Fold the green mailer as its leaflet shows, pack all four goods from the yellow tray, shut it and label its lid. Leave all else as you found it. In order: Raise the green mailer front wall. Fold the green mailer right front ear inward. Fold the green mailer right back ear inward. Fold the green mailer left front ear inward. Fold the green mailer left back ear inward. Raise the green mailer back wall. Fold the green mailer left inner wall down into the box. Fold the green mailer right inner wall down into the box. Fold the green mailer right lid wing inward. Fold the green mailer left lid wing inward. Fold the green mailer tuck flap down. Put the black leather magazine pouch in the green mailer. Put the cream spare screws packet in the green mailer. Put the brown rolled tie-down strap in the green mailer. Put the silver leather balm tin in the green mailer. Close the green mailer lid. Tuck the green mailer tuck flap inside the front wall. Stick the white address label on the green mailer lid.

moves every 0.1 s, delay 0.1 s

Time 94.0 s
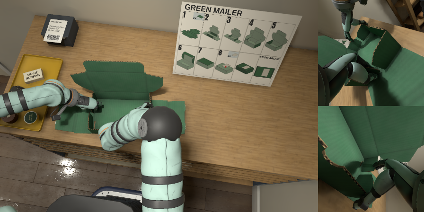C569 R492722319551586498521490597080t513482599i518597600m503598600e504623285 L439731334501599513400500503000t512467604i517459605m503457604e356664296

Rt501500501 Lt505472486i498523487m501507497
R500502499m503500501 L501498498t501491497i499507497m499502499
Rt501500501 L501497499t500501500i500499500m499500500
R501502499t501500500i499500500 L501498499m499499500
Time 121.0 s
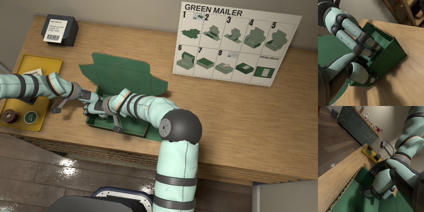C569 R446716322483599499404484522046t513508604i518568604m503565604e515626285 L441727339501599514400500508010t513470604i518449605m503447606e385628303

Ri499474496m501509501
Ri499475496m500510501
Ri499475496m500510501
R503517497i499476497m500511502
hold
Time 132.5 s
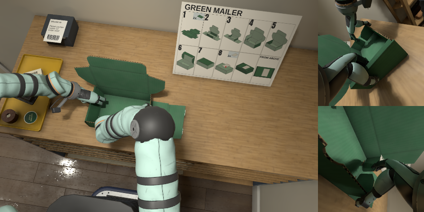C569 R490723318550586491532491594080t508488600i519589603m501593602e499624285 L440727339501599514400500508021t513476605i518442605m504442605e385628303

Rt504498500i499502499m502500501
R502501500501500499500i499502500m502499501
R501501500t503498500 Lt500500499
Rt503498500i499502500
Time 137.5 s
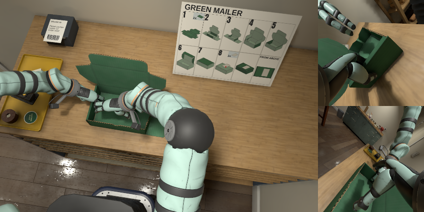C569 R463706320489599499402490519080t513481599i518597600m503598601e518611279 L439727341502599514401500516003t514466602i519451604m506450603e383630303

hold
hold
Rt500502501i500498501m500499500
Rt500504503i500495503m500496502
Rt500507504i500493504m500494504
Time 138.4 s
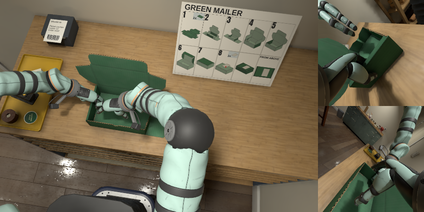C569 R463706320489599499402490519080t513490603i517590604m503590605e518611279 L439727341502599514401500516003t514466603i519451604m507450603e383630303

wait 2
R486504501t500509501i500492501m500496500e494510506
R472510503t500515501i500487501m500490500e487517510
R470511503t500516501i500485501m500488500e482517510
R473509503t500506500i500489500m500488500e480514508
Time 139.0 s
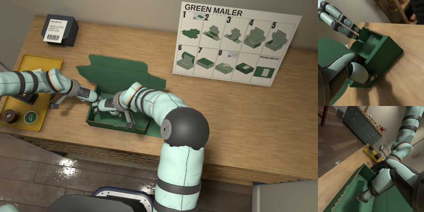C569 R455709322489599499402490518068t513500604i517579605m503583605e513616282 L440727341502599514401500516003t514466603i519451604m507450603e383630303

R482506502t500505500i500494500m500490500
R492502500i500497500m500495500 Lt504471483m497513492
Ri500497500m500499500
Rt501513500i500490500m500496500
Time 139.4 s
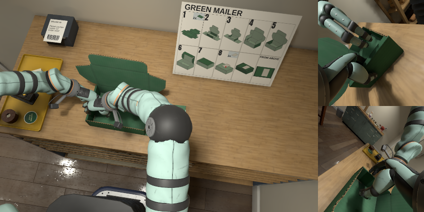C569 R448712323489599499402490519051t513507604i517571605m503573605e509618283 L439727341502599514401500516003t514466603i519451604m503450603e383630303

Rt500504500i500497500m500498500
Rt500498500i500503500
R499499499
R495502498500502501500
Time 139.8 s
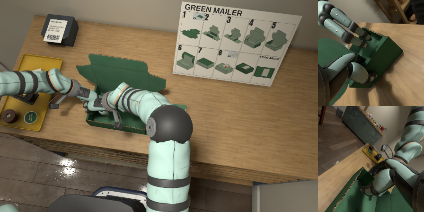C569 R448712323489599499402490519048t513510604i517570605m503570605e509618283 L439727341502599514401500516003t513466603i519451604m502451603e384630303

R491504498500503501500 L500498499
R493504498
R497504498
R500504499500500500500
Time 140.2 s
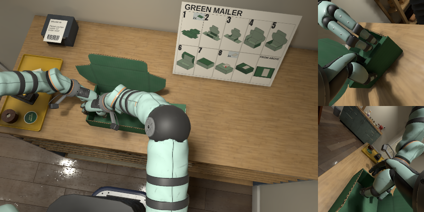C569 R445714323489599499403489521050t513508604i517571605m503570605e508621284 L439727341502599514401500516003t513466603i518451604m502451603e383630303

R500502499
hold
R501500498
Lt503471484m502514492
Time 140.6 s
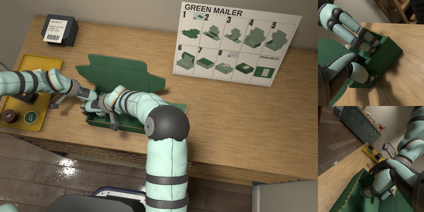C569 R445715323488599499403489521050t513508604i517571605m503571605e508621284 L439727341502599514401500516003t513466603i518451604m502451603e383630303

hold
R501500499
R501503499
R501505498
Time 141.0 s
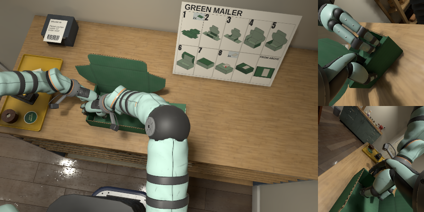C569 R445715323488599499403489521050t513508604i517571605m503572605e508622284 L439727341502599514401500516003t513467603i518451604m504451603e384630303

R502507498m500498501
R502509498
R502509498m500496501
R502511498i501498500m500495501
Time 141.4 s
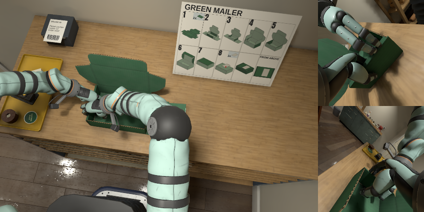C569 R445716323487599500403487521052t513508604i517572605m503573605e510624285 L439727341502599514401500516003t513467603i518451604m504451603e384630303

R502512498
R502512498m500494502
Ri500497501
R503512498m500493503
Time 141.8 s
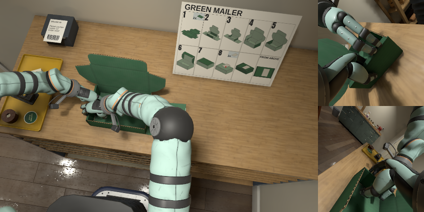C569 R445717323485599500403486521052t513508604i518572605m504573604e511625285 L439727341502599514401500516003t513467603i518451604m504451603e384630303

hold
Rm500492503
Ri500496500 Lt503473485i498519490m500512492
R502514498m500492502 Lt502478489i498516492m500511493
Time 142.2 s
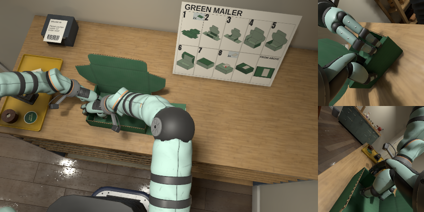C569 R445716323485599501403485521052t513508604i518572605m504573605e511625285 L439727341502599514401500516003t513467603i518451604m505451603e384630303

Rm499491502 Lt502481492i498514494m500510494
R503514498 Lt501484493i500512495m499509495
Lt502485494i502511496m499508495
Lt502485494i501510496
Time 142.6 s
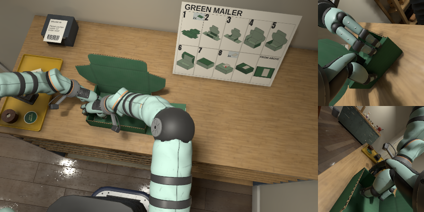C569 R445716323485599501403485521051t513508604i518571605m503572605e511625285 L439727340502599514401500516004t512467603i517451604m503451602e384630303

Rm500491502 Lt502486495m500507496
Lt502487495i500509496
Ri500497501
Rm500490503 Lm501506497
R504510498 Lt502488495i500509497
R505505499498499495500
R505503499
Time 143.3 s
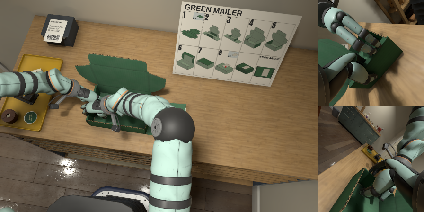C569 R445716323485599501403485521051t513508604i518571606m504573607e511624285 L439727340502599514401500516004t513467603i517451604m504450603e384630303

R505502498498499496500m499489500
R505502498i500496499m499488499
R505503498m499488498
R503503498i500501499 Lt499489496i500510496
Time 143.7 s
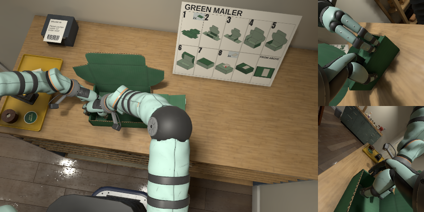C569 R447716323488599499403488519045t513508604i518567605m503565606e510622285 L439727341502599514401500516004t515467603i517450605m504452602e384630303

R502504497i500503500m500497499
Rm500498499 Lt498489496
Rm501499499
Ri500501500m501500500
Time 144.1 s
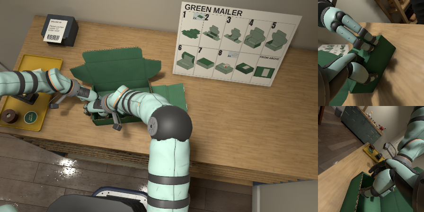C569 R447716323488599499403489519047t512508604i518570605m503567605e509622285 L439727341502599514401500516004t514467603i517450605m504452602e384630303

R501503498m501500500
R501502498m501500501
R501498498m500501501
R501493498m500502501 Lt497487495i500512495
R500490498
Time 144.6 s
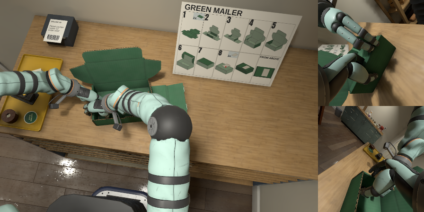C569 R447715323489599499403489520048t513508604i518571605m503568605e509621284 L439727341502599514401500516004t514467603i517450605m504452602e383630303

R500489498m500502500
R500492498m500502500
R501496499
R501498499
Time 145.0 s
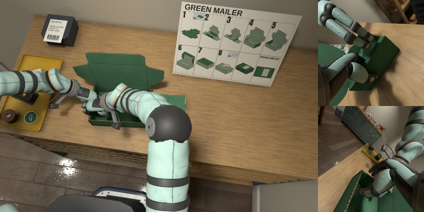C569 R447712323489599499402490520050t513508604i518571605m503570605e508618283 L439727341502599514401500516004t512468604i516451604m504452602e383630303

hold
hold
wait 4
R502502501500495500500
R502505503500491500500
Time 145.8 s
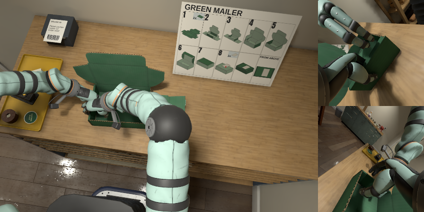C569 R447712323489599498402490518050t513508604i518571605m503570605e508619283 L439727341502599514401500516004t512468604i516451604m504452602e383630303

R501505502500493500500
R501504500
R500502498
R500501498
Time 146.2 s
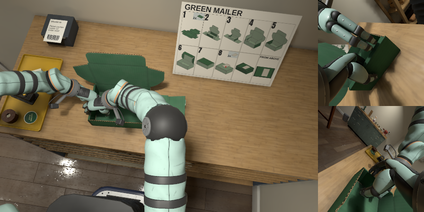C569 R448715324489599497401490510050t513508604i518571605m503570605e507622284 L439727341502599514401500516004t512468604i516451604m504452602e383630303

hold
hold
R500500499
R499500499
hold
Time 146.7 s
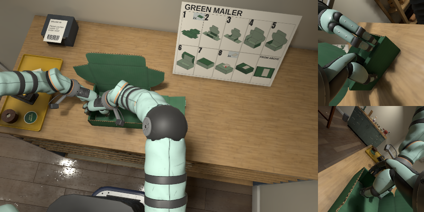C569 R447715324489599497401489510049t513508604i518571605m504570605e507622285 L439727341502599514401500516004t512468604i516451604m504452602e383630303

Rm500502500
R500501498m500502501
hold
R500500498500500500500 Li501510496m499505498
Rm500503501
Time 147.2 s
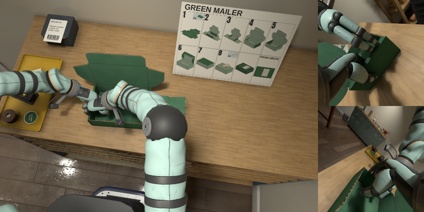C569 R447715324489599498401489510049t513508604i518571605m503569605e507622285 L439727341502599514401500516004t512468604i517451604m504452602e383630303

R500501499
R500503499
R500506498
R500508498m500503501
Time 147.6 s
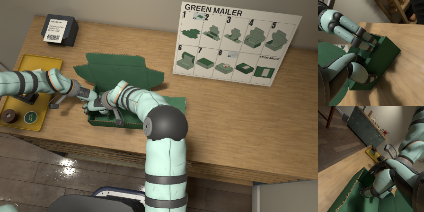C569 R447715324488599498401489510050t513508604i518571605m504570605e507623285 L439727341502599514401500516004t512468604i518451604m503452602e383630303

R501509499 Lt499485494i499509497
R501510499
R500511498
R500511498i499498500m499502502
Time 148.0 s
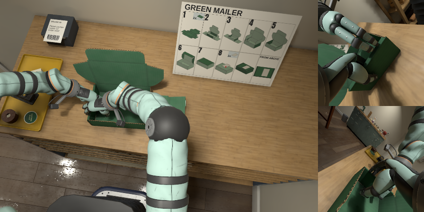C569 R447716324486599499401487510051t513508604i518572605m504571604e508624285 L439727340502599514401500516004t512468604i518451605m503452603e384630303

Rm499502503
R501511499
Ri500497501
hold
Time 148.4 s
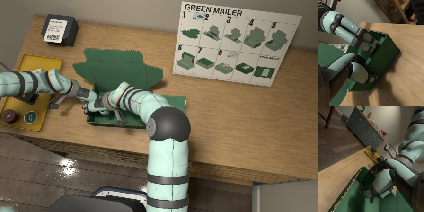C569 R447716324486599498402486510051t513508604i518572605m504571604e509625285 L439727340502599514401500516004t511468604i518451605m503452603e384630303

Rm499502503
Ri499496500m499502503
R501512499 Lt501485494
Rm499502503 Lt503474487i499517492m501508496
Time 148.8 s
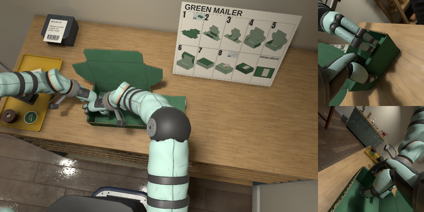C569 R447716324486599498402486510051t513508604i518572605m504571605e509625285 L439727340502599514401500516004t511468604i518451605m503452603e384630303

R501513499 Lt505467480i499522488m501511494
R501514499 L501499500500500501500t505466480i498522488
Ri500496500 L501500499500500504500t505466479m501511494
R501515499 L501501500500500505500i499523487
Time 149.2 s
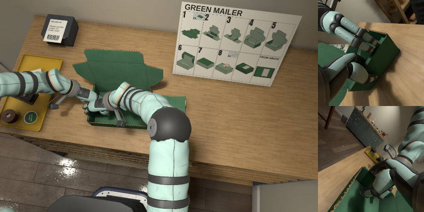C569 R447716324485599499402485510050t513508604i518571605m504570605e509625285 L439727340501599514401498516003t512468604i518452604m503452602e385630303

L502502500500500505500e510498500
R501516499m499504504 L501503500500500505500e508499500
Ri499496501 L501504500500500505500e510499500
L501504500500500504500e507500500
